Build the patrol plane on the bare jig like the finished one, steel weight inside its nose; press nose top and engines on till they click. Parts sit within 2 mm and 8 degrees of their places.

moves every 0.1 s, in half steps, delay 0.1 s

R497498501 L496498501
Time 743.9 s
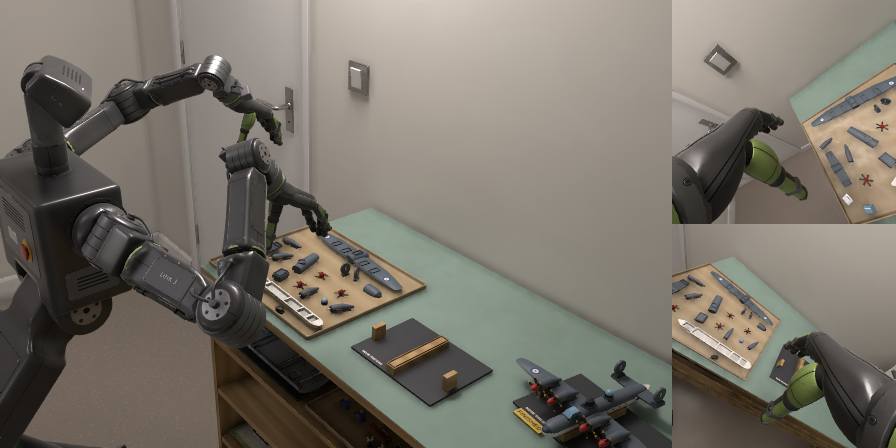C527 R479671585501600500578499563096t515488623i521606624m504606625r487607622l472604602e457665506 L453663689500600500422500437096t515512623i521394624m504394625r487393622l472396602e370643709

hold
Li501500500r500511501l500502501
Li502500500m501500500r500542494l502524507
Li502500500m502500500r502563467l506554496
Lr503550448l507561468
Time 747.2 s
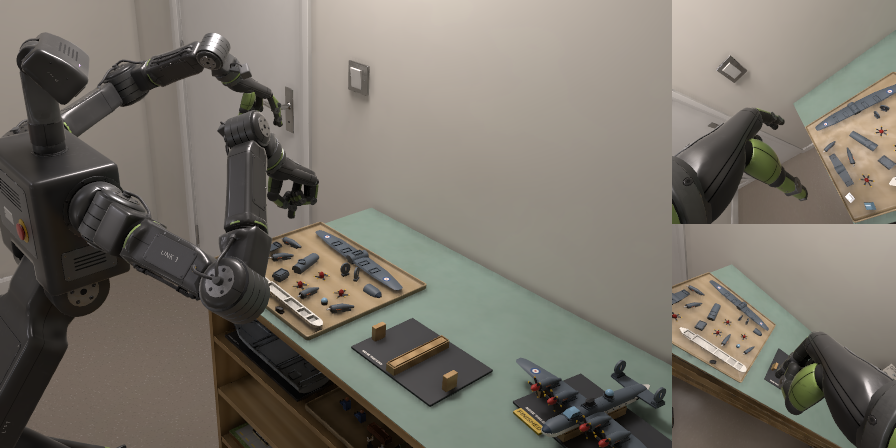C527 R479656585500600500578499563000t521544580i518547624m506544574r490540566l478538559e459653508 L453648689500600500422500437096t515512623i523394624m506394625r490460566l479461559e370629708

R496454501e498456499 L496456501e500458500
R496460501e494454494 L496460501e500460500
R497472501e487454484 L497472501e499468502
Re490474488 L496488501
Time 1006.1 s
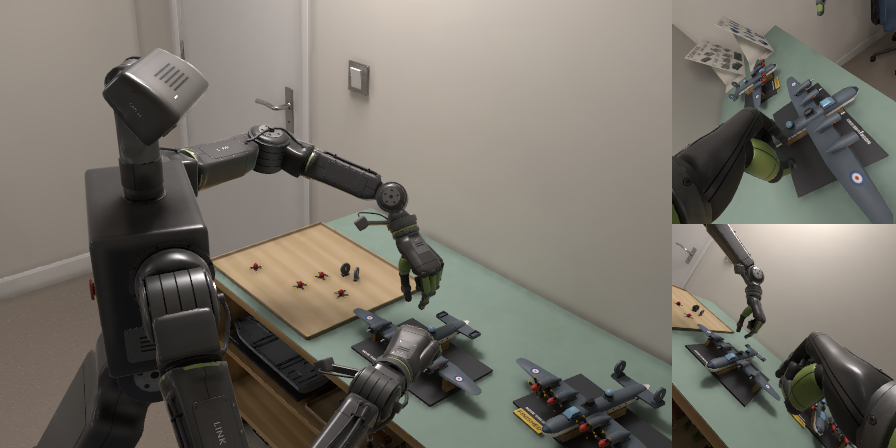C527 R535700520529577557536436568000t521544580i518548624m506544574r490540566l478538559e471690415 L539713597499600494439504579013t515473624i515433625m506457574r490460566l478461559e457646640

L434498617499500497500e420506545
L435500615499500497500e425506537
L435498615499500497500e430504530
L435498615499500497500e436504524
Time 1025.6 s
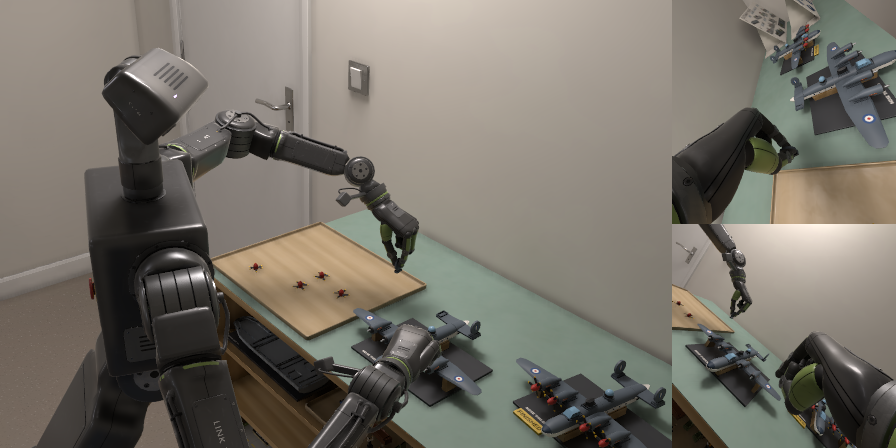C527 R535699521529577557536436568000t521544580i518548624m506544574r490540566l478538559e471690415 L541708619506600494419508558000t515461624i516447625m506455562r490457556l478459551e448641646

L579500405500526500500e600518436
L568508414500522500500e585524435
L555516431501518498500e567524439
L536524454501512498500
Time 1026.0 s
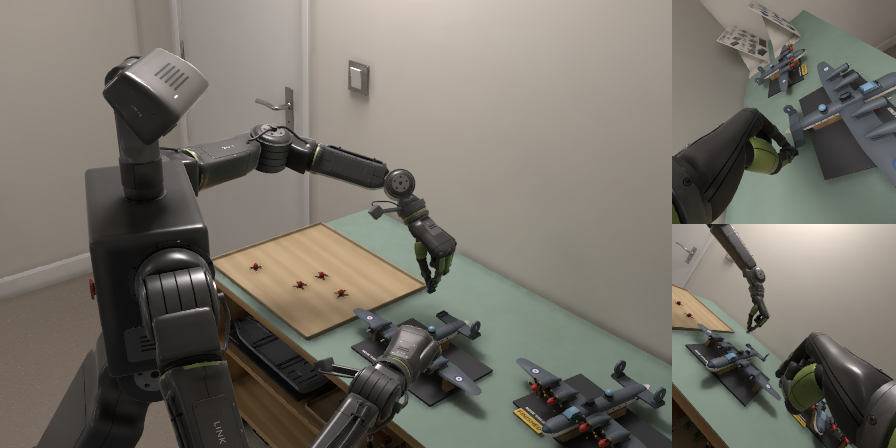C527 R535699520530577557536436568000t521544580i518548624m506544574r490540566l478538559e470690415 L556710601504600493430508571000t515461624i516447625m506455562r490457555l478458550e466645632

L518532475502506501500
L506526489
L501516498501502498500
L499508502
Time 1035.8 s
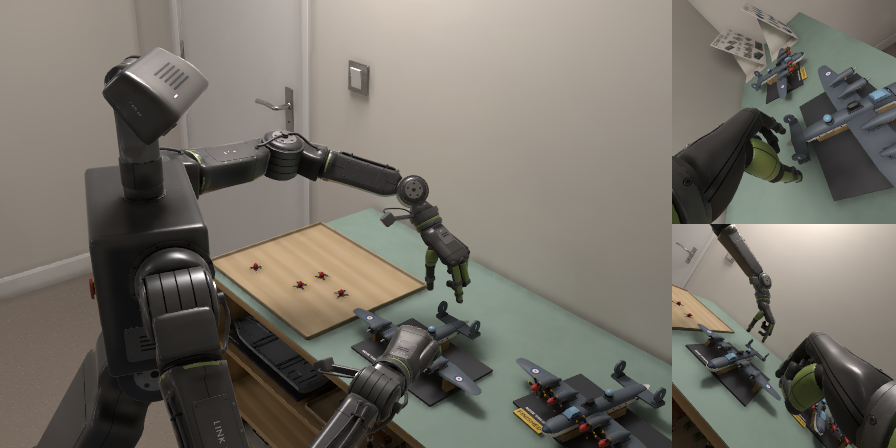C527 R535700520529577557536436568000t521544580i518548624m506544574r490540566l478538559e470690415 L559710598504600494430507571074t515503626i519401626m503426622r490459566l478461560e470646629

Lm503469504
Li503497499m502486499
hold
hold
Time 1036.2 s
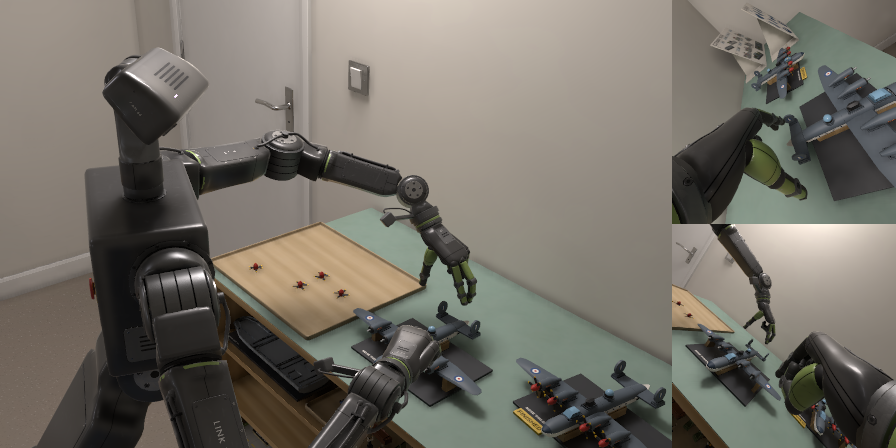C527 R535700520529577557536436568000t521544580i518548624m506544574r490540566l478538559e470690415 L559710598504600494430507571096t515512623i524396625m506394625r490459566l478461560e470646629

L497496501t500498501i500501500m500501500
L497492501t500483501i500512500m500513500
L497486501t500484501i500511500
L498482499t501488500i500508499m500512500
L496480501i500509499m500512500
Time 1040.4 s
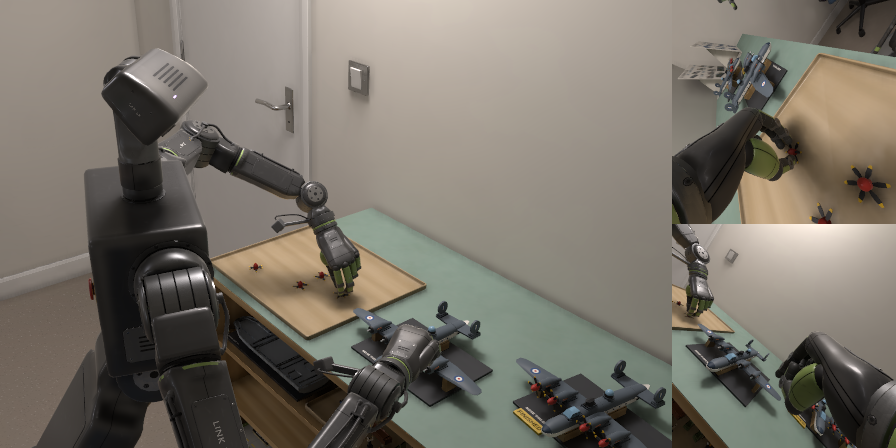C527 R535700521529577557536436568000t521544580i518548624m506544574r490540566l478538559e471690415 L504731634519598508457501590016t515469624i524438625m506438625r490460566l478461560e421650653

L500506500500500500500
L500502500
hold
Lt500498500m500501500
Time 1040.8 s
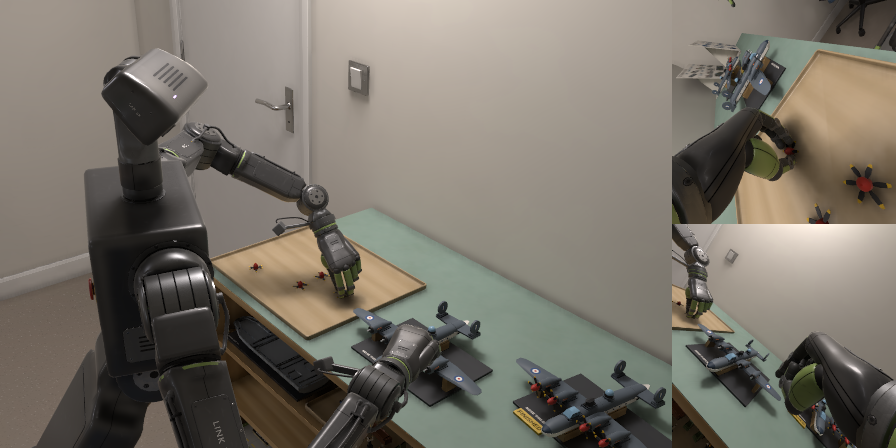C527 R535699521529577557536436568000t521544580i518548624m506544574r490540566l478538559e471690415 L505733634519598508457501590016t515469624i524438625m506438625r490460566l478461560e422650653

Lt500493498i500502499m500503499r500500498l501499498
Lt500497500i500503500m500504500r499500500l501500500
Lt500498501m500504501
Li500502501m500503501r500500501l500500501
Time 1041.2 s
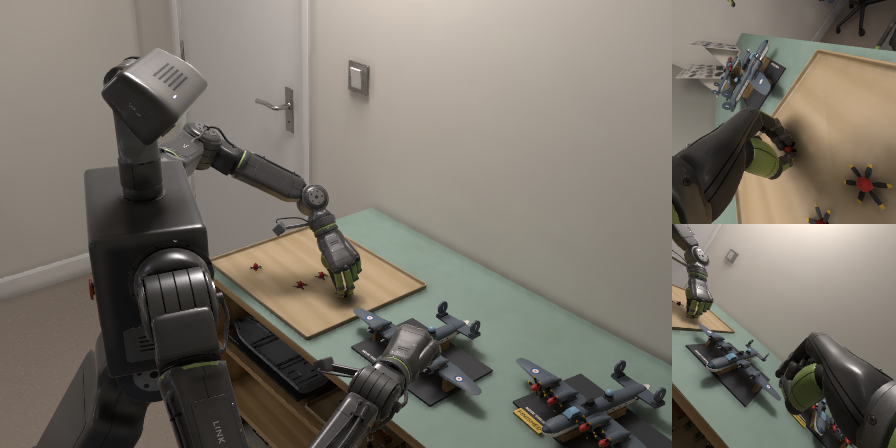C527 R535699521529577557536436568000t521544580i518548624m506544574r490540566l478538559e471690415 L505733634519598508457501590009t515464623i524440625m506441625r490460565l479461559e422650653

Lt500498500i500503500m500504500
Lt500496500i500504500m500505500
Lt499500500i500505500m500501500
hold
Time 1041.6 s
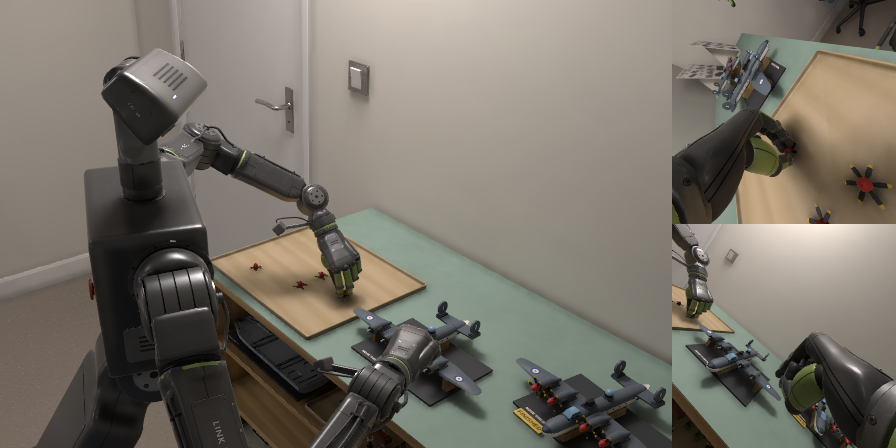C527 R535699521529577557536436568000t521544580i518548624m506544574r490540566l478538559e471690415 L505732634519598508457501590005t515464625i524444625m506444626r490460566l479461560e422650653

Li500505500
Lt501495499i500500499m500503499
Lt502490497i499502499m500505498r500500498l500500498
Li499501499r500500497l501500497
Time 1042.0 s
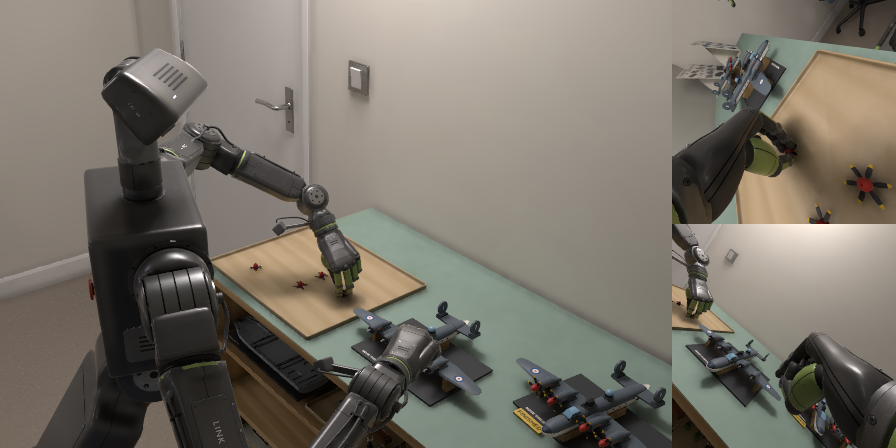C527 R535699521529577557536436568000t521544580i518548624m506544574r490540566l478538559e471690415 L505733634519598508457501590004t515464624i524445625m506445626r490460566l479461559e422650653

Lt501493498
Lr500500497l501499497
Lt501495499r500500497
Lm500503499l500500498
Lr500499498l500499498
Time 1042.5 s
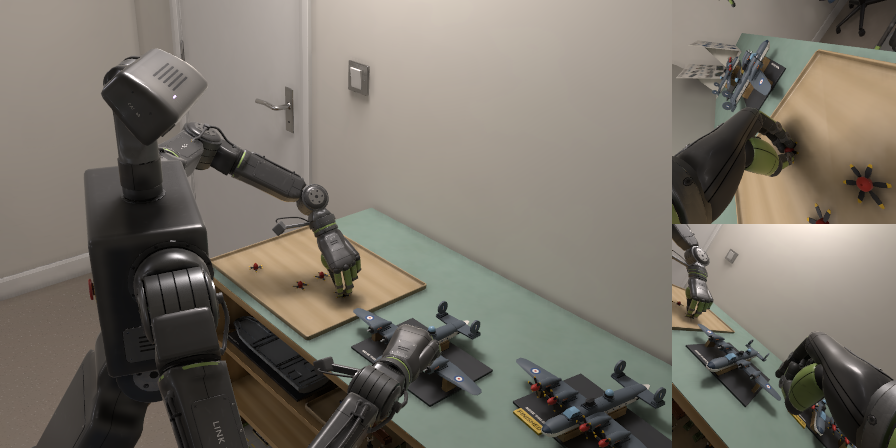C527 R535699521529577557536436568000t521544580i518548624m506544574r490540566l478538559e471690415 L505732634519598508457501590004t515464624i524445625m506445625r490460561l479460555e422650653

L499496497
L499494497
L498492499l500500501
L498490499
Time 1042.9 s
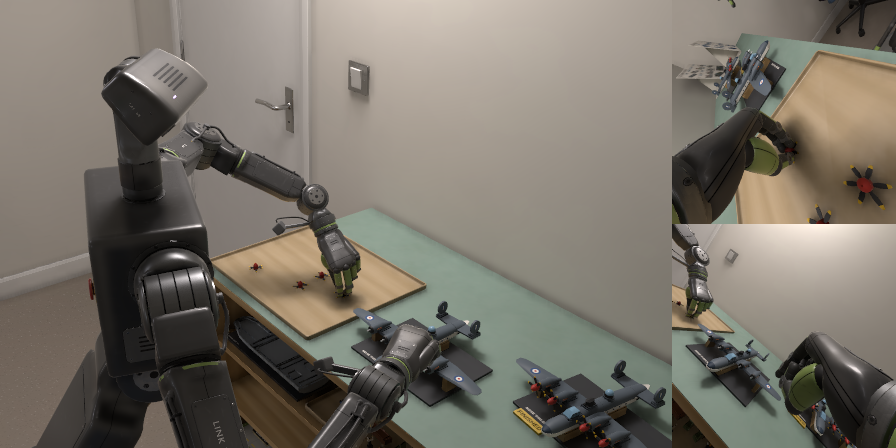C527 R535699521529577557536436568000t521544580i518548624m506544574r490540566l478538559e471690415 L505732634519598508457501590004t515463625i524445625m506445626r490459560l479459554e422650653

hold
Lt500495498
hold
hold
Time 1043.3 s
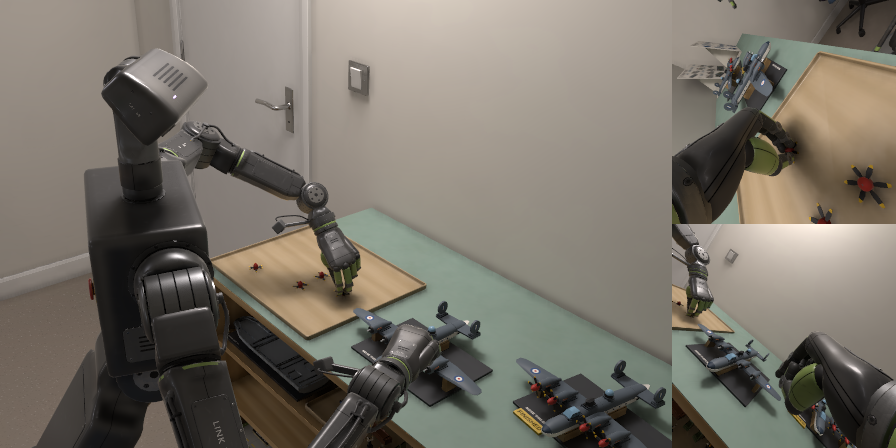C527 R535699521529577557536436568000t521544580i518548624m506544574r490540566l478538559e471690415 L505731634519598508457501590004t515464624i524445625m506445626r490459560l478459555e421650653

hold
hold
hold
L499488497
L499478497
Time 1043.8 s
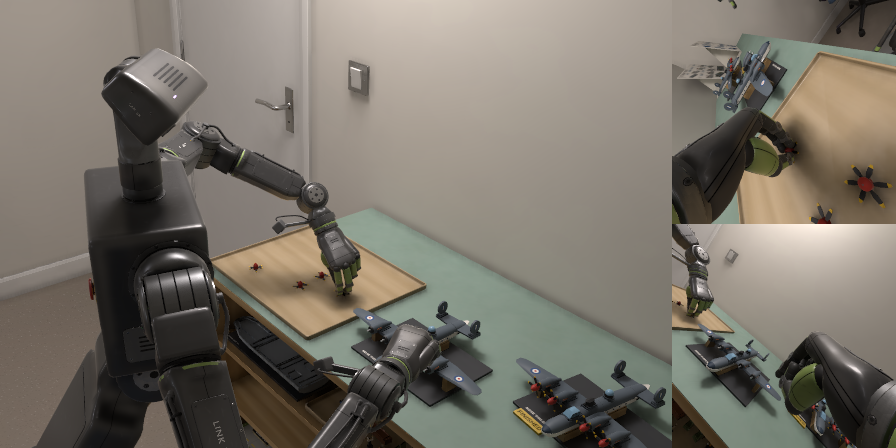C527 R535699521529577557536436568000t521544580i518548624m506544574r490540566l478538559e471690415 L505731634519598508457501590004t515464624i524445625m506445626r490459560l478459555e421649653

L501462492503502499500e495482502
L501448479507504498500e492472504
L506436455518508498500
L508432431529514498500
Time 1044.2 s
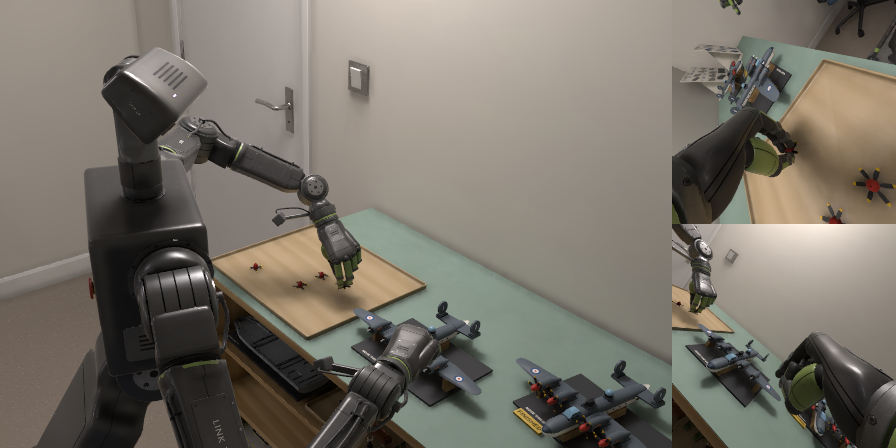C527 R535699521529577557535436568000t521544580i518548624m506544574r490540566l478538559e471690415 L505723631520597511459498591004t515464624i524445625m506445626r490459560l478459555e419644654

L514440403541522494500
L517458383550526491500
L521478373554528486500
L525492373554528481500e621486465
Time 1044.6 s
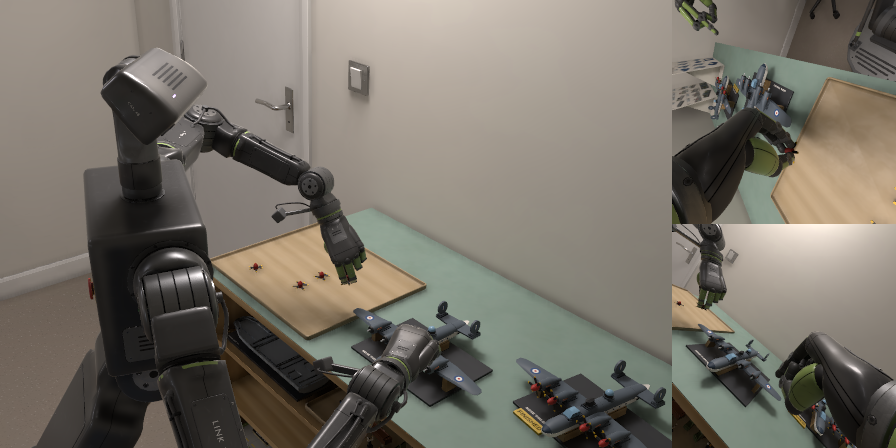C527 R535699521530577557536436568000t521544580i518548624m506544574r490540566l478538559e471690415 L508712611529588537473470592004t515464624i524445625m506445626r490459560l478459555e432638652

R498494499 L529498374553528477500e638496448
R498488499 L533502376553528472500e648510426
R498484499e504500501 L537504375550528469500e646524404
R499484502e508498501 L539504376546530466500e633532385
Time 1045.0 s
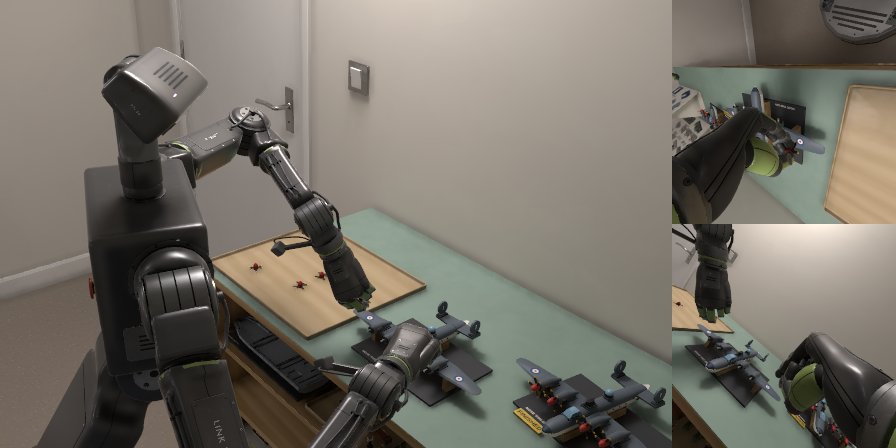C527 R535699521529577557536436568000t521544580i518548624m506544574r490540566l478538559e471690415 L514711588550565557482443580004t515464624i524445625m506445626r490459560l478459555e455638642

R504486512495494502500e529492508 L542504379545530463500t500496499i500502499m500503498r500500501e617534370
R512494526486484503500e555494524 L546506380542530460500e596542365
R529502549476472508500e588498556 L547508383538530459500e564572376
R540508570467460509500e613500592 L548508392536528460500e536588394
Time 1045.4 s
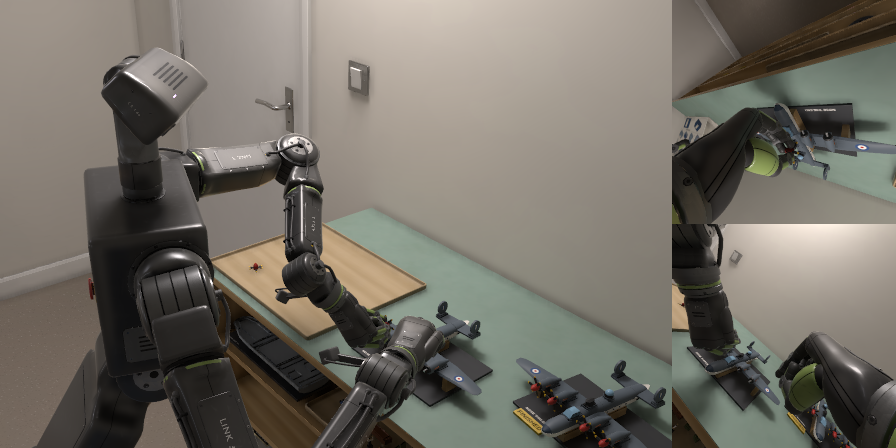C527 R537697524523581553532442575000t521544580i518548624m506544574r490540566l478538559e482689421 L526711559578523558478423560004t515464624i524445625m506445625r490459561l478459555e483650609

R548516590459450508500e627492631 L543512411530524464500e515582418
R549530599453446506500 L535520434521520471500e498574440
R543540588457450501500 L523530461513512481500e488564468
R533548567467462498500 L512538485508508490500e481558487
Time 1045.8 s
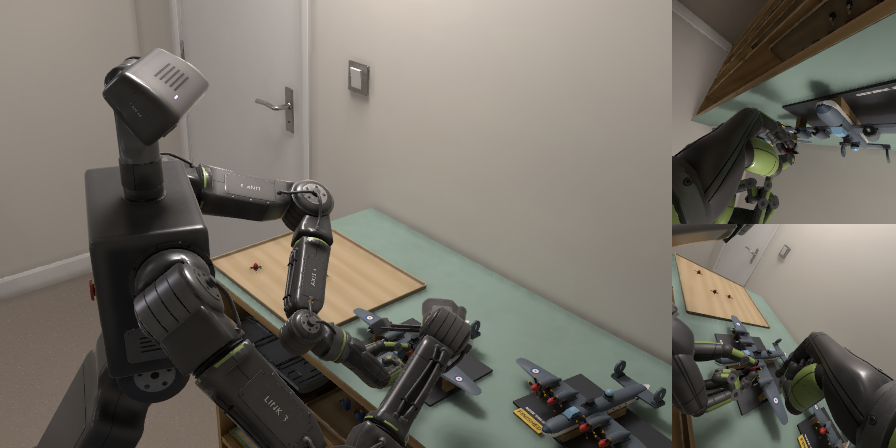C527 R547703542501595530503470595000t521544580i518548624m506544574r490540566l478538559e507685451 L535714540588493548467419549004t515464624i524445625m506445625r490459561l478459555e484666595

R519550541478476496500 L505542498e478552501
R509542522488488498500 L505538504e482536502
R504528508494496498500 L504528506
R501516503 L502516505
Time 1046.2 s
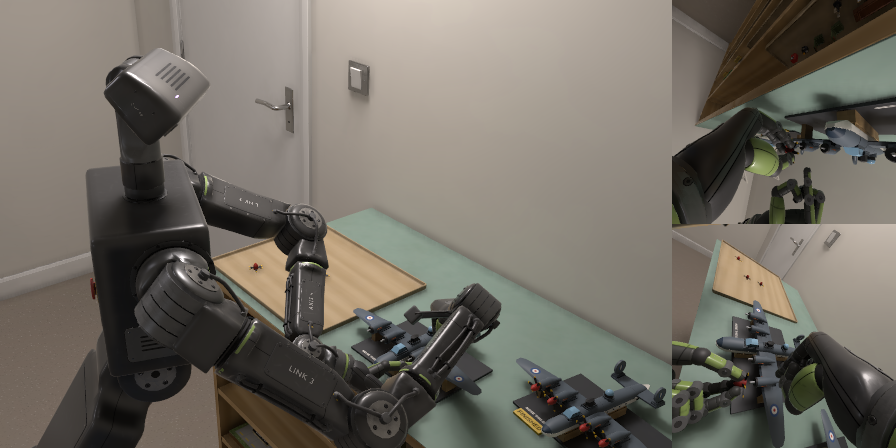C527 R551713549498599516487484598000t521544580i518548624m506544574r490540566l478538559e511683461 L537721539588489546466419548004t515464624i524445625m506445625r490459561l478459555e481674594

hold
L499500504
hold
hold
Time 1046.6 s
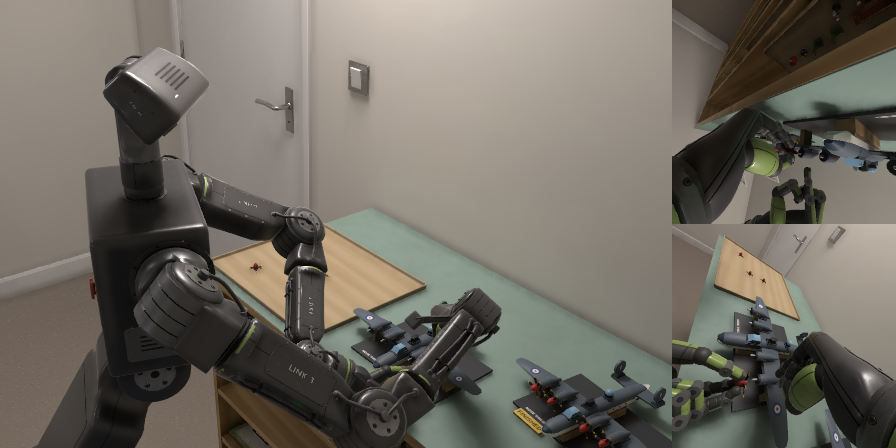C527 R551715549499599516487484598000t521544580i518548624m506544574r490540566l478538559e511683462 L538723540588489545466419548004t515464624i524445625m506445625r490459561l478459555e480675594

R498498499
hold
L497498501
L497498503
hold
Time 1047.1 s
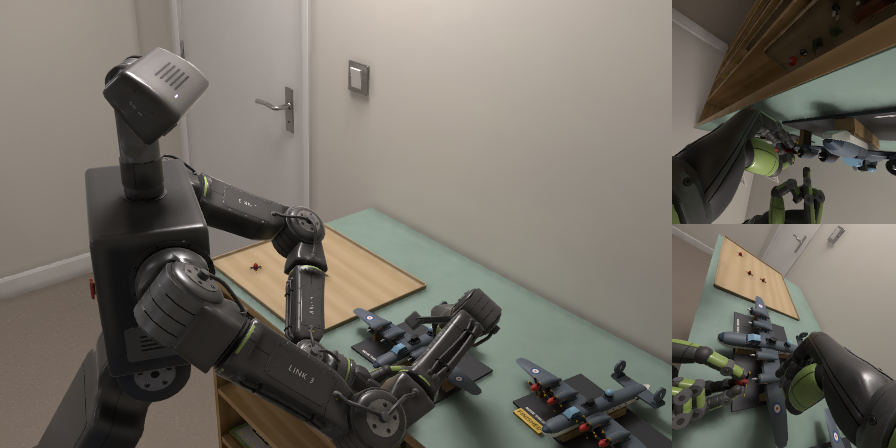C527 R552715549499599516487484598000t521544580i518548624m506544574r490540566l478538559e511683462 L538723540588490545466419548004t515464624i524445625m506445625r490459561l478459555e480675595

hold
L497498501
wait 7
R497496503
R496496505
hold
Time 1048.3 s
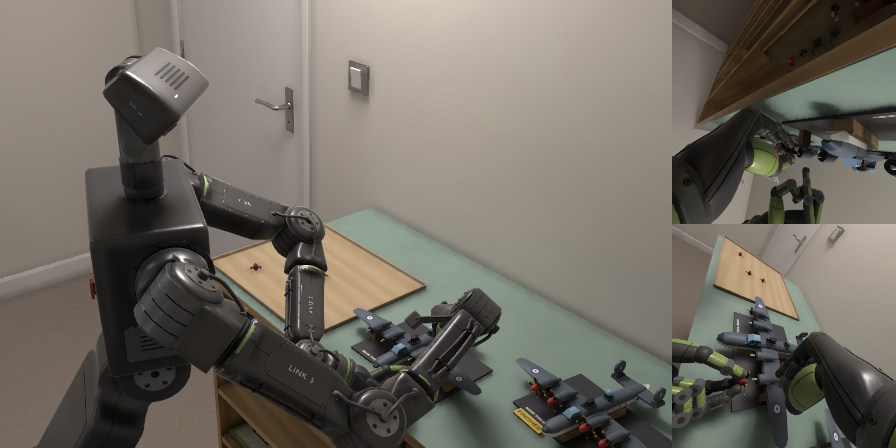C527 R551715549499599516487484598000t521544580i518548624m506544574r490540566l478538559e511683462 L538724540588490545466419548004t515464624i524445625m506445625r490459561l478459555e480675595

hold
hold
L499498502497496497500
L502496505496494494500
L504496506494492494500
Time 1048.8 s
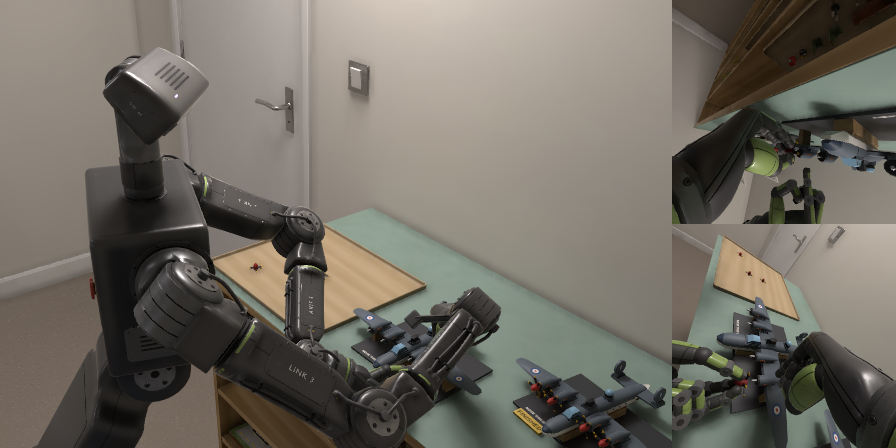C527 R551715550499599516487484598000t521544580i518548624m506544574r490540566l478538559e511683462 L538724540587489547464420548004t515464624i524445625m506445625r490459561l478459555e480676594

L504496506494494494500
hold
hold
hold
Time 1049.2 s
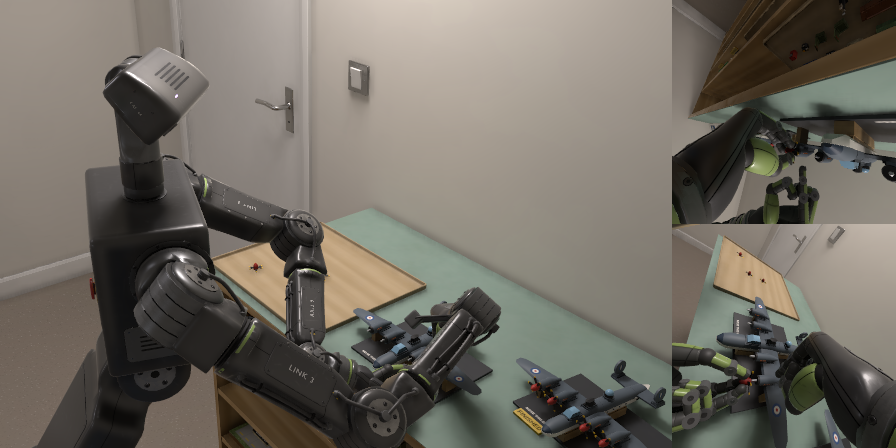C527 R551715550499599516487484598000t521544580i518548624m506544574r490540566l478538559e511683462 L539723541585488550460423549004t515464624i524445625m506445625r490459561l478459555e479676594

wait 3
R497504501
R496508501
R496510501
R497510501
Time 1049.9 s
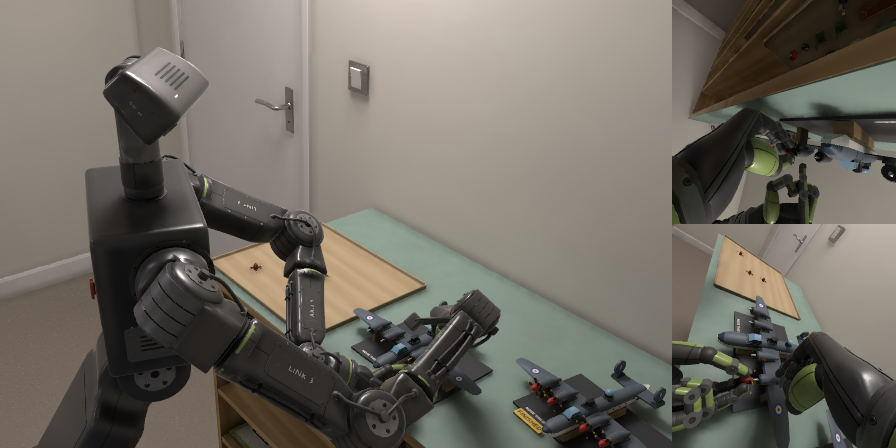C527 R551717549499599516487484598000t521544580i518548624m506544574r490540566l478538559e511683462 L539723541586488550460423549004t515464624i524445625m506445625r490459561l478459555e479676594

R497512501 L499498502501498498500
R497512501
R497516501 L501498504
R497518501 L502498505
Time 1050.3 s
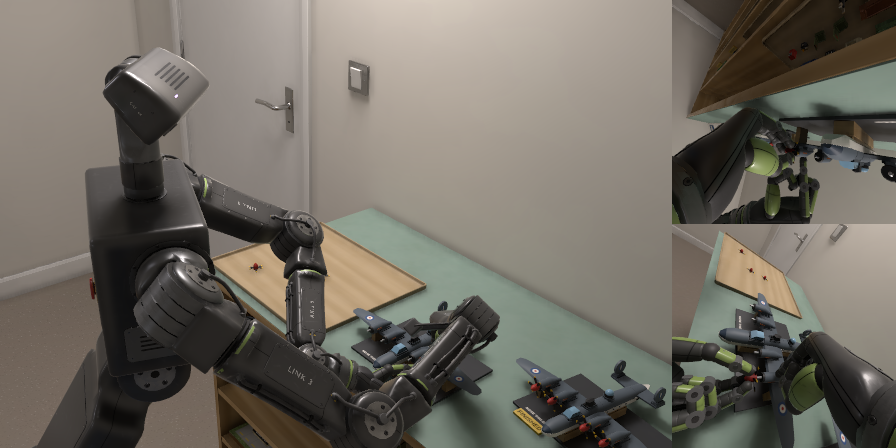C527 R551719550499599516487484598000t521544580i518546624m506544574r490540566l478538559e510685463 L539723542585487551459423549004t515464624i524445625m506445625r490459561l478459555e479677594

R498526499i499502500 L504498506
R499534497 L504498506t501495499m500502500
Ri499503501 L504498506
Ri499505502 L506498506
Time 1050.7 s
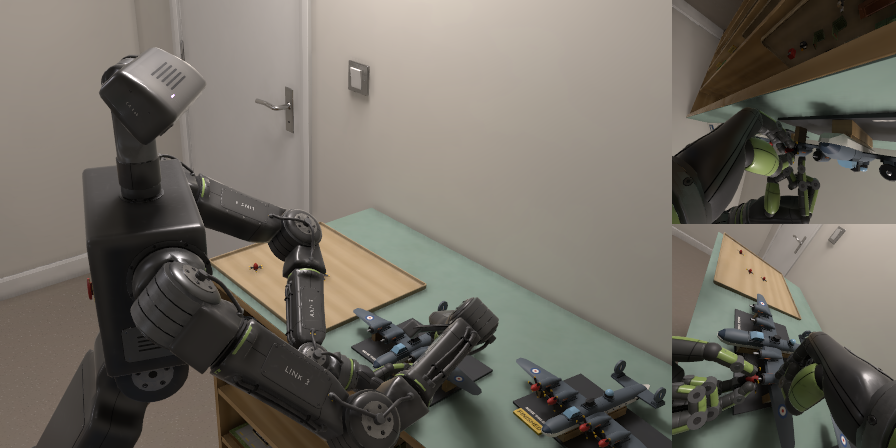C527 R551720550499598518487482598000t521543580i518544623m506544574r490540566l478538559e510685463 L539723542585487551459423549004t515464624i524445625m506445626r490459561l478459555e479676594

R499534496i499506502 L507498509
Ri499504501 L509498510
R498536495i499505502 L512498513
R499538496 L515498516
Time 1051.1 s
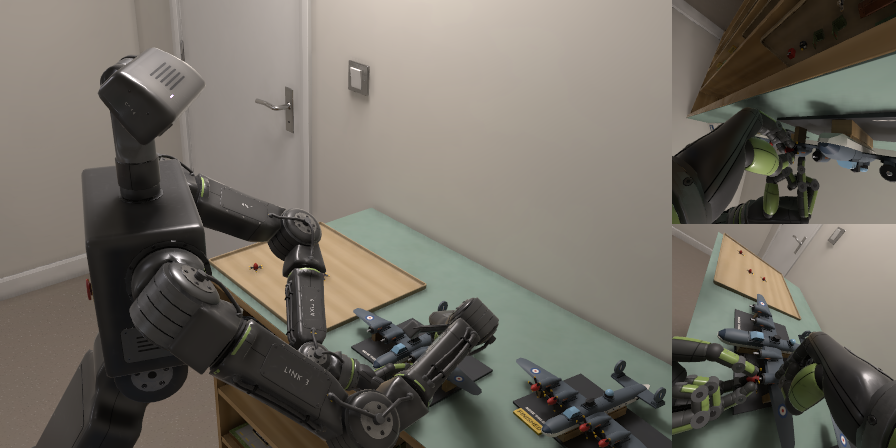C527 R551720550499598518487482598000t521544580i518545623m506544574r490540566l478538559e509685463 L540723543585487551459423549004t515464624i524445625m506445626r490459561l478459555e479676595

L517498517
R498542495i499506502 L520498520
R497544497 L523498523
Ri499506502 L525498524
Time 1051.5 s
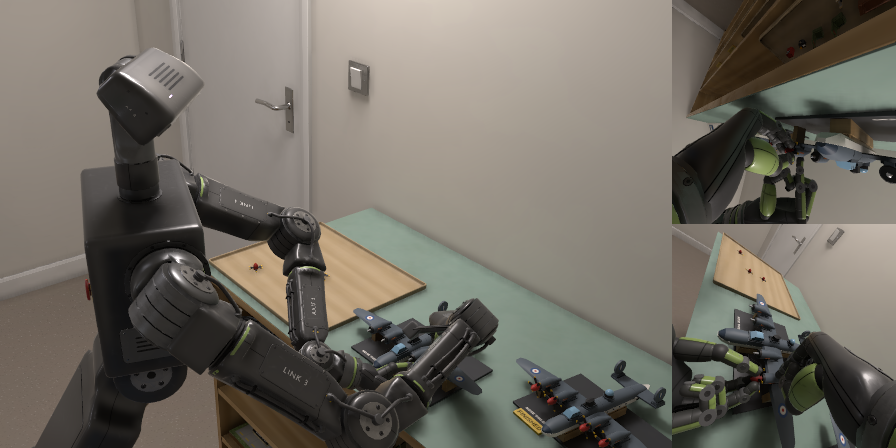C527 R551719550500598518487482597000t521544580i518546624m506544574r490540566l478538559e509685463 L541723543586487550460423549004t515464624i524445625m506445626r490459561l478459555e479676595

R497546497i498507502 L523496523
L520496522
R497542497i498507502 L513496516
R496538499i498508502 L505496508
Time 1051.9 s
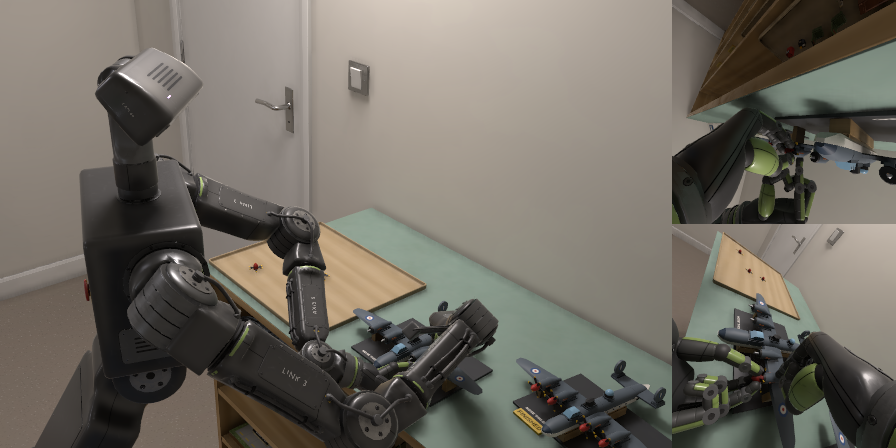C527 R551719550500598518487482597000t521544580i517546624m506544574r490540566l478538559e509685464 L541723543586487550460423549004t515464625i524446625m506445626r490459561l478459555e479676596

R496534499 L501496504
R497528497 L496498501
R497520497
R497514497
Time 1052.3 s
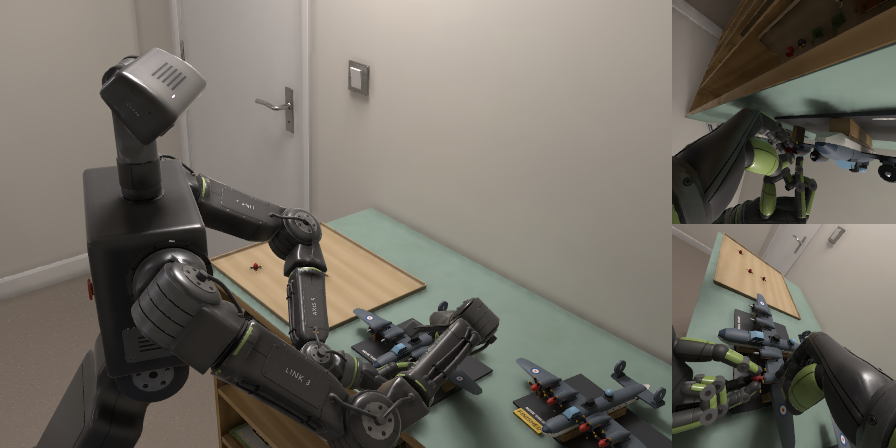C527 R551719550499599517487483598000t521544580i518546624m506544574r490540566l478538559e510685463 L541723543585487551459423549004t515463624i524445625m506444626r490459561l478459555e479676595

R496512499 L497498501
Ri498509503
Ri498510503
hold
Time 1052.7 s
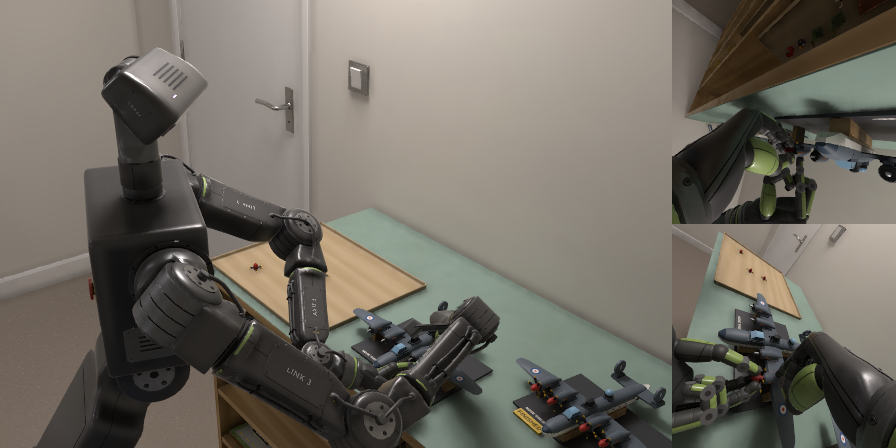C527 R551719550499599517487483598000t521544580i517547624m506544574r490540566l478538559e510685463 L541723543585487551459423549004t515463624i524445625m506444626r490459561l478459555e479676595

Ri498508502 Lt500496499i499503499m500503498
R497510501
R497504501i498508502
R497496501i498511503
R497486501i498511502
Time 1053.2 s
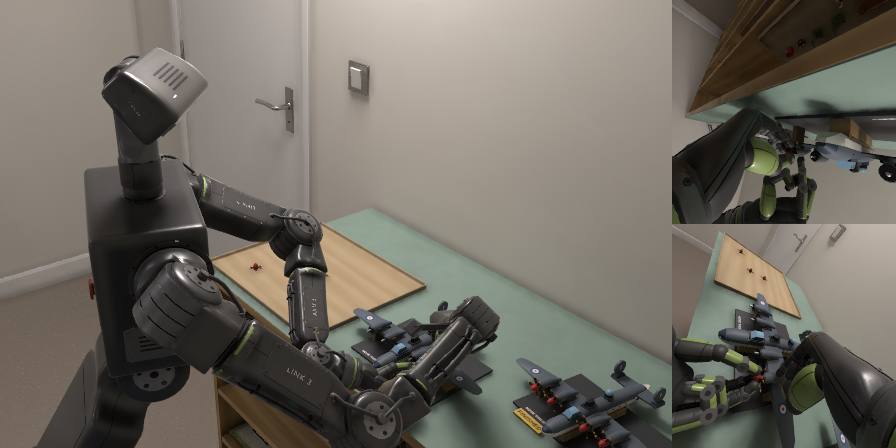C527 R551720550499599516487484598000t521544580i517551625m506544574r490540566l478538559e510685463 L541723543585487551459423549004t515464625i524445625m507445625r490459561l478459555e479676595

R497484501i499506501
R498486499i501494499
Ri501491498
Ri501491498
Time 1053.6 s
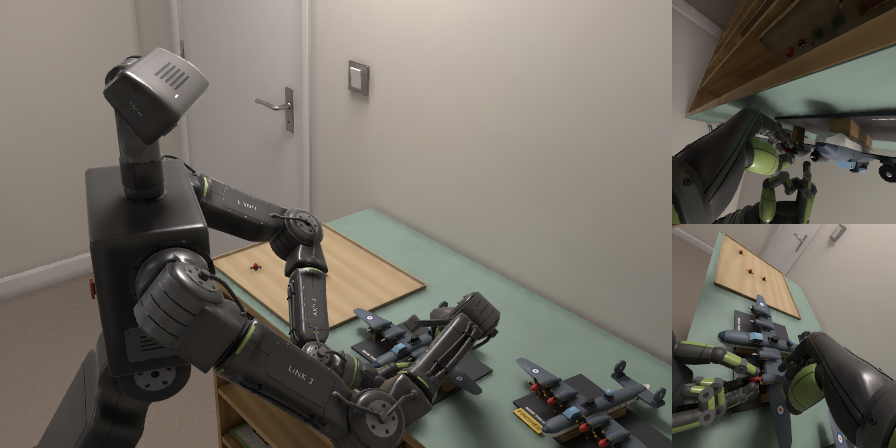C527 R551717550499599516487484598000t521544580i515559627m506544574r490540566l478538559e510684463 L541723543585487551459423549004t515464625i524445625m507445625r490459561l478459555e479676595

Ri501494498
hold
hold
Lt500498500i500501500m500501500
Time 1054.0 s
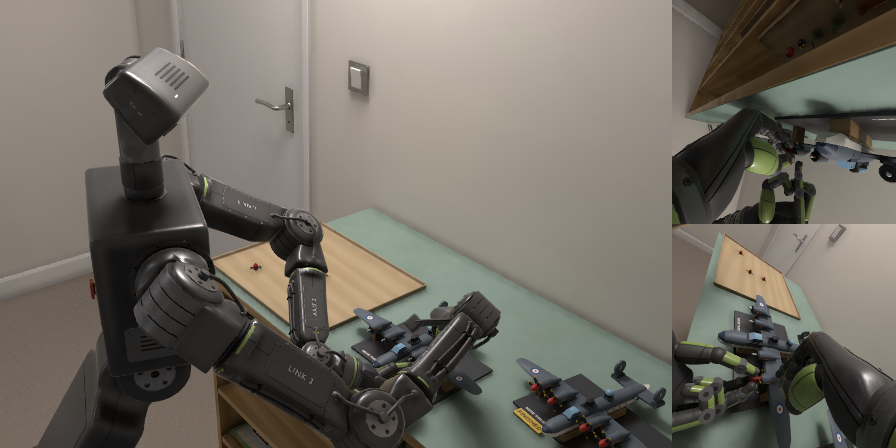C527 R551717550499599516487484598000t521544580i518546624m506544574r490540566l478538559e510684463 L541723543585487551459423549004t515464625i524445625m507445625r490459561l478459555e479676595

Ri500502501 Lt499500500i500501500m500501500
Lt500502500i500498500m500498500
Lt500504500i500495500m500496500
R497496501 Lt500510500i501488500m500488500r500500501l500501501
Lt500508500i500487500m500488500r500500502l500500502
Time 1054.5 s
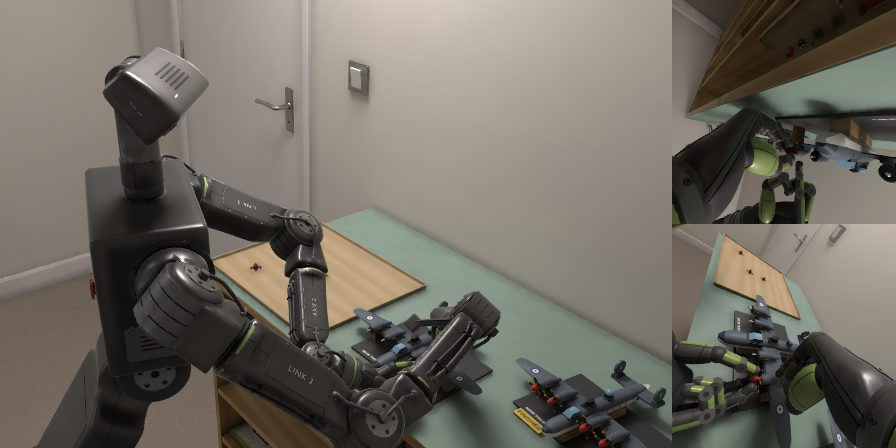C527 R551717550499599516487484598000t521544580i518548625m506544574r490540566l478538559e510684463 L541723543585487551459423549010t515467625i524442625m507442626r490459561l478459555e479676595

Li500489500m500493500l500500502
Li499493500r500500502l500500502
Li499496500m500501500r500500502
Li499499500r500500502l500500501
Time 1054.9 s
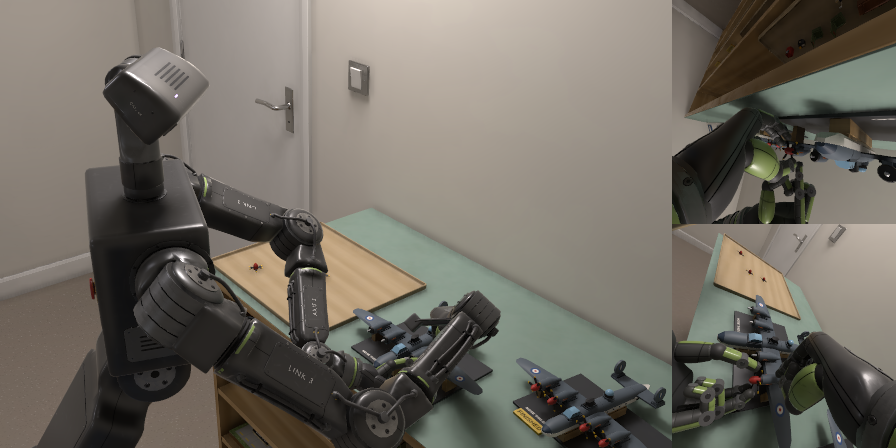C527 R551717550499599516487484598000t521544580i518548625m506544574r490540566l478538559e510684463 L541723543585487551459423549028t515473625i524429625m507432626r490459563l478460557e479676595

Li500503501r500500502l501500501
Lt500499500i500504501
Li500505500r500501501
L496498499l500501501
L494498498i500503499
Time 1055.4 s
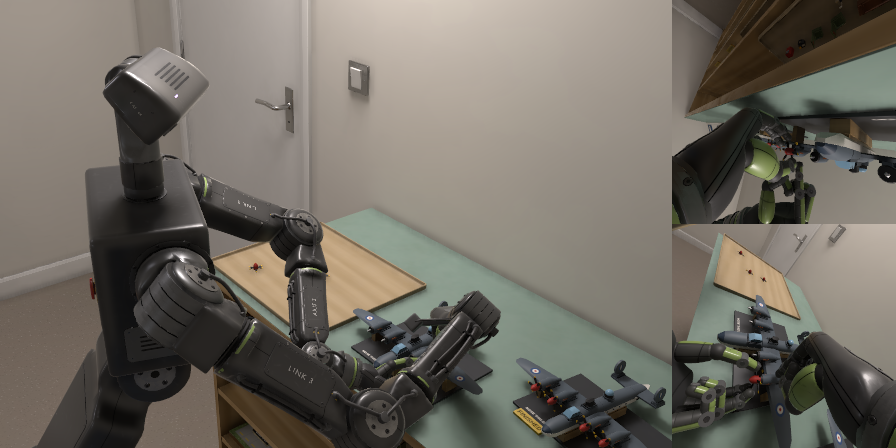C527 R551717550499599516487484598000t521544580i518548625m506544574r490540566l478538559e510684463 L541723543585487551459423549026t515473625i524432626m507433626r490460566l479460559e479676595

L492498497
L489498494
L484498490
L483498489i500499500
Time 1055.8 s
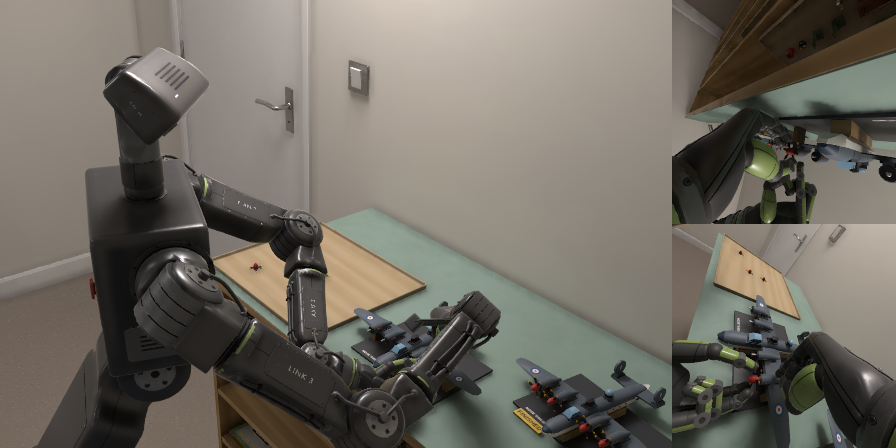C527 R551717550499599516487484598000t521544580i518548625m506544574r490540566l478538559e510684463 L540723543585487551459423549025t515473625i524434625m507433626r490460566l478461559e479677594

R496498501 L483498489e503500491
L486494493
R497498501 L492486497
L497474501
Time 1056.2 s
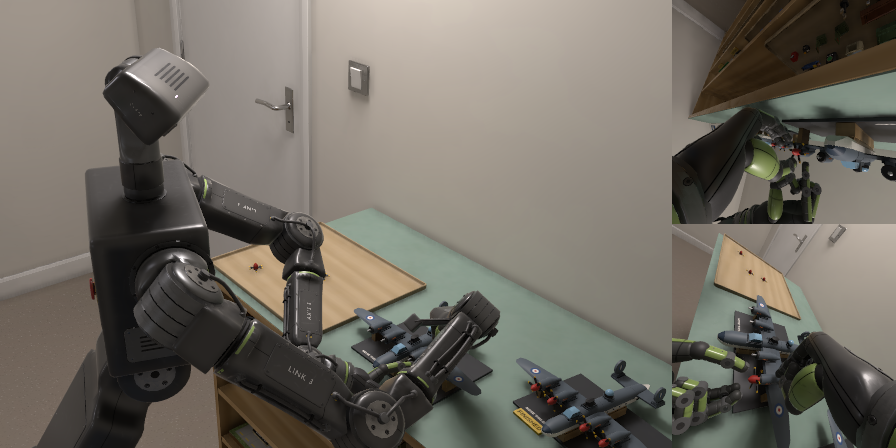C527 R551717550499599516487484598000t521544580i518548625m506544574r490540566l478538559e510684463 L536723540585487551459423549025t515473625i524433625m507433626r490460566l478461559e479677593

L499458502
L497448508497500501500
L492446521495502507500
L485454541491502514500
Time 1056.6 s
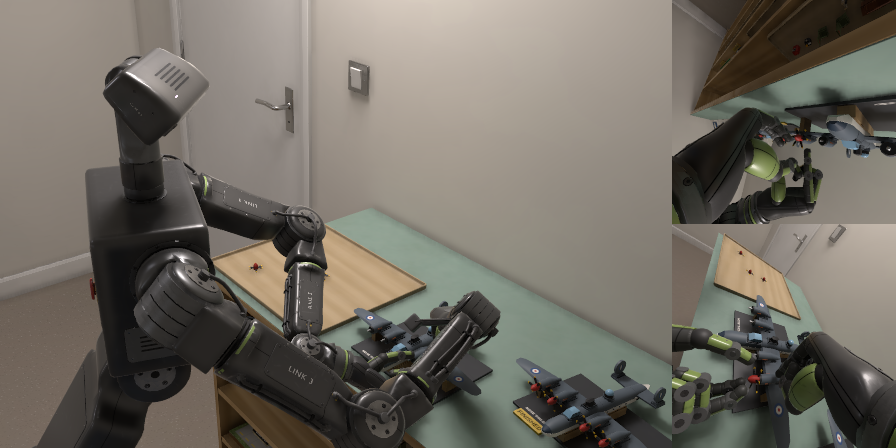C527 R551717550499599516487484598000t521544580i518548625m506544574r490540566l478538559e510684463 L536714541585489551460423550025t515473625i524433625m507433626r490460566l478461559e481672598

L477468564484504520500e481458587
L467480586480506527500e462454612
L459486602477506534500e440444629
L453490611476508538500
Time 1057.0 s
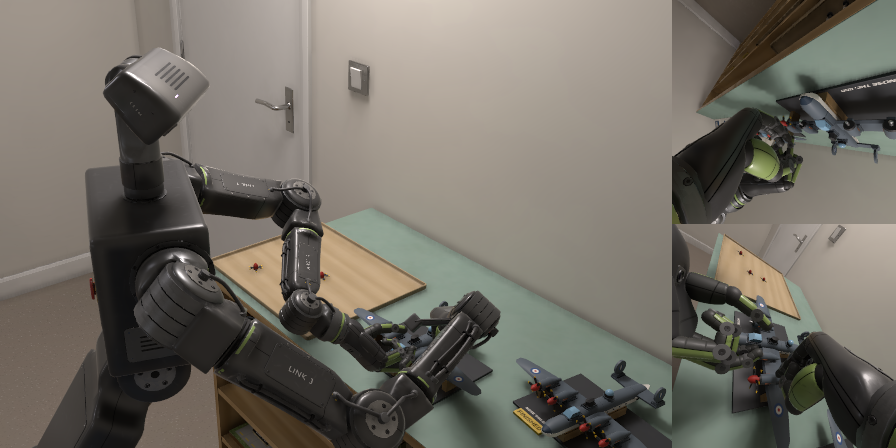C527 R551717550499599516487484598000t521544580i518548625m506544574r490540566l478538559e510684463 L532709553588506548473424558025t515473625i524433625m507433626r490460566l478461559e476665613

L453490613475508540500
L449492611475508540500
L447490611475506540500
L446492606476506538500
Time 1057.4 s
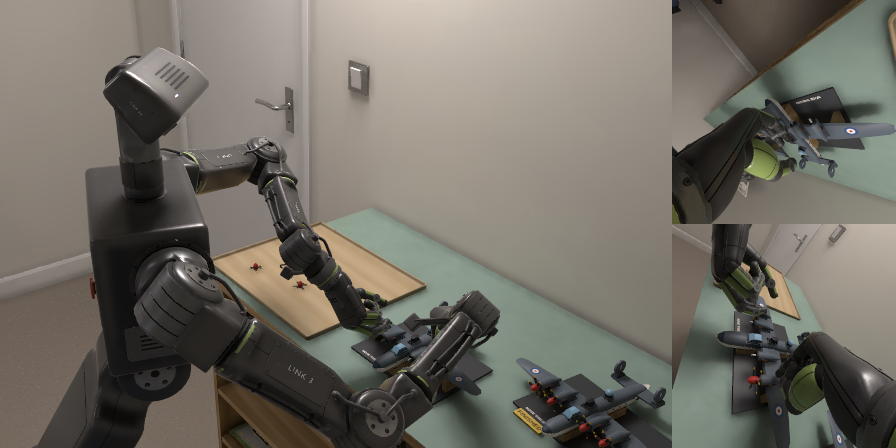C527 R551717550499599516487484598000t521544580i518548625m506544574r490540566l478538559e510684463 L521709579583542537502433574025t515473625i524433625m507433626r490460566l478461559e449647645

L452492597477506534500
L454494592479506533500
Re499500502 L454494592481506536500e413482522
L451496595481506536500
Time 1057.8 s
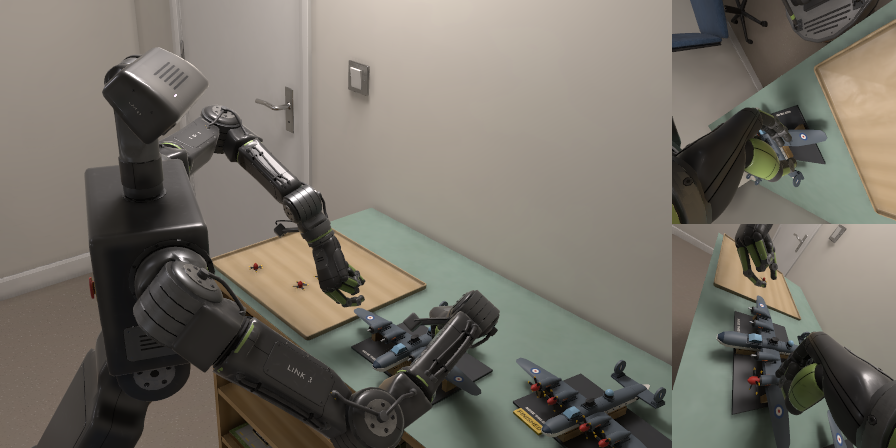C527 R551717550499599516487484598000t521544580i518548625m506544574r490540566l478538559e510684463 L510708600570567524521448583025t515473625i524433625m507433626r490460566l478461559e427638653

L442500600480506537500
L436504606477508540500
L431516607476510542500
L429530606478510543500
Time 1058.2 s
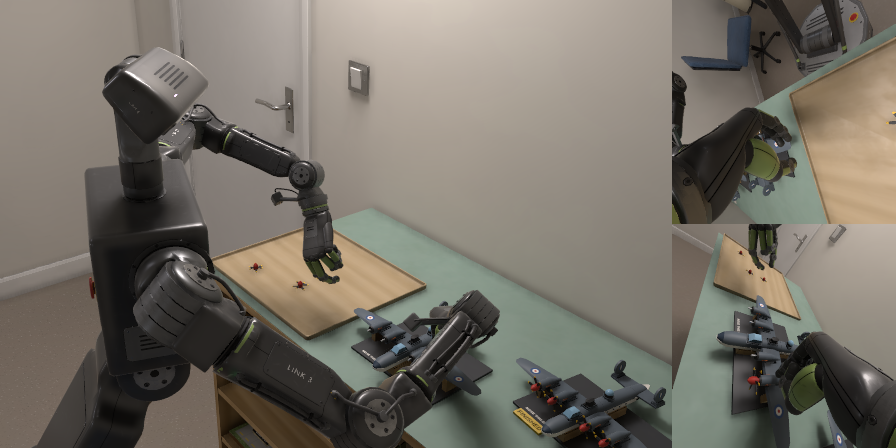C527 R551717550499599516487484598000t521544580i518548625m506544574r490540566l478538559e510684463 L497709621550586508537470588025t515473625i524433625m507433626r490460566l478461559e415640654

L430544598481508540500
L437554586484506537500e530512498
L450554567488506528500e539512497
L465548545493504519500
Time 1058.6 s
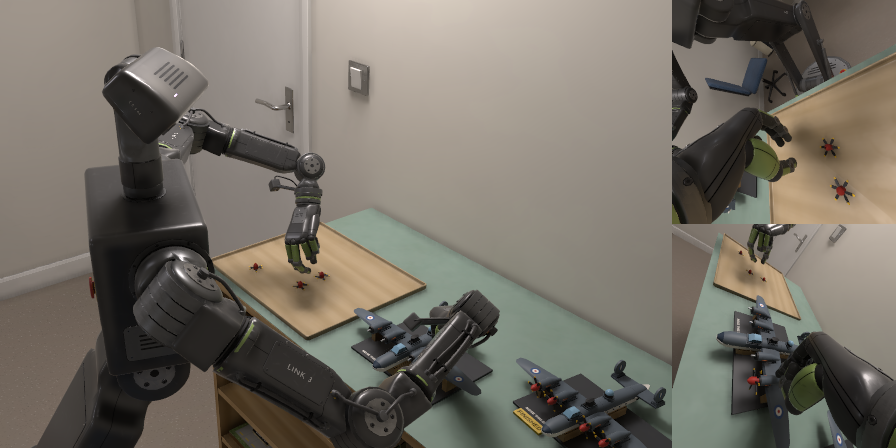C527 R551717550499599516487484598000t521544580i518548625m506544574r490540566l478538559e510684463 L482719640525597493547494588025t515473625i524433625m507433626r490460566l478461559e418642654

L478536524498502512500
L491522507
L496508499
hold
